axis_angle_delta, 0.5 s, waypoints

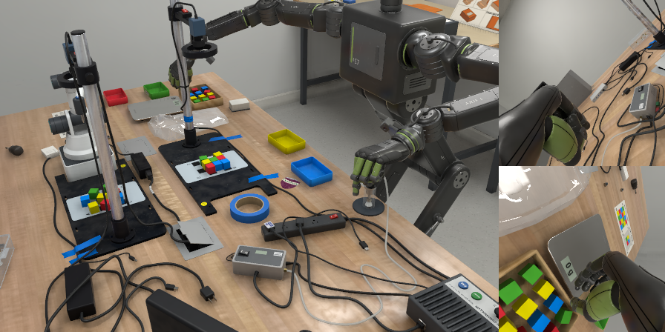R 464 -700 78, -17 -45 -87, 95 15 -27, 17, tips 15 31 124, 21 63 126, 4 62 126, -12 64 122, -28 66 109. L 450 440 206, 53 17 -83, -85 8 -52, 0, tips 21 -44 80, 18 -48 125, 6 -44 74, -10 -40 66, -22 -39 60. Base. Camera 1064 1195 846, -36 -78 -51, -89 44 -5

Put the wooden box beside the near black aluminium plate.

right position: -0.9 0.3 -4.5; rotation: 0.66 -0.75 0.03 0.4; gripper: 1.7; thumb: 0.0 0.0 0.0; middle: 0.0 0.0 0.0; little: 0.0 0.0 0.0
left position: 0.0 0.0 0.0; thumb: 0.0 0.0 0.1; index: 0.0 0.0 0.0; middle: 0.0 0.0 0.0; ring: 0.0 0.0 0.0; little: 0.1 0.1 0.1
base: 0.0 0.0 0.0
